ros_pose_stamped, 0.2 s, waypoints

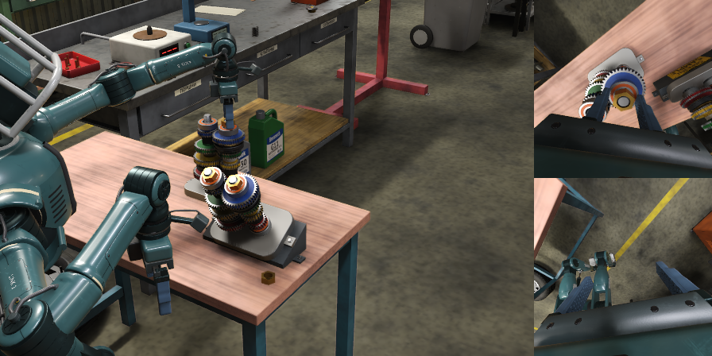R 279 -348 224, -1 0 -100, 0 -100 0, 110. L 604 322 236, 1 0 -100, -17 -98 0, 45. Base. Camera 150 -1395 985, 27 84 -46, 95 -32 -2
right_pose: {position: {x: 0.2792, y: -0.3479, z: 0.2239}, orientation: {x: 1.000, y: 0.000, z: -0.004, w: 0.000}}
right_gripper: {position: 0.1100}
left_pose: {position: {x: 0.6042, y: 0.3223, z: 0.2357}, orientation: {x: -0.996, y: 0.087, z: -0.003, w: 0.001}}
left_gripper: {position: 0.0451}
base: {forward: 0.0000, left: 0.0000, turn_left: 0.000}

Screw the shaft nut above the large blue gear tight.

right_pose: {position: {x: 0.2790, y: -0.3477, z: 0.2239}, orientation: {x: 1.000, y: 0.000, z: -0.004, w: 0.000}}
left_pose: {position: {x: 0.6028, y: 0.3215, z: 0.2368}, orientation: {x: -0.999, y: 0.045, z: -0.001, w: 0.000}}
base: {forward: -0.0001, left: 0.0001, turn_left: 0.000}
